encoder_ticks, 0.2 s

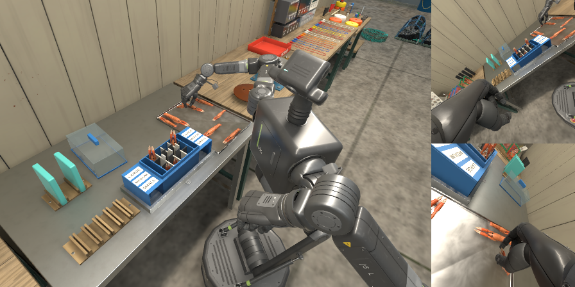R joints 88 123 -98 105 111 -46 -53, 236 -597 943, 7 -16 -98, 93 37 0, 4, tips 15 33 124, 16 60 125, 6 44 68, -10 41 61, -21 40 55. L joints -3 96 55 120 129 -91 -3, 259 301 1237, 0 0 -100, -65 76 0, 9, tips 15 -30 124, 16 -65 126, 6 -43 74, -10 -40 66, -21 -40 59. Torso joints 309. Base. Camera 460 552 1753, -24 -69 -68, -96 26 7
3053,3447,933,3248,3311,1522,1439,4,15,33,124,16,60,125,6,44,68,-10,41,61,-21,40,55,2015,3138,2671,3415,3514,1016,2016,9,15,-30,124,16,-65,126,6,-43,74,-10,-40,66,-21,-40,59,309,0,0,2048

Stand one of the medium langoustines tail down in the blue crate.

3063,3395,973,3136,3416,1380,1424,0,16,38,123,16,57,124,6,44,67,-10,41,60,-21,40,55,2014,3139,2671,3415,3514,1016,2016,9,15,-30,124,16,-65,126,6,-43,74,-10,-41,66,-21,-39,58,309,0,0,2048
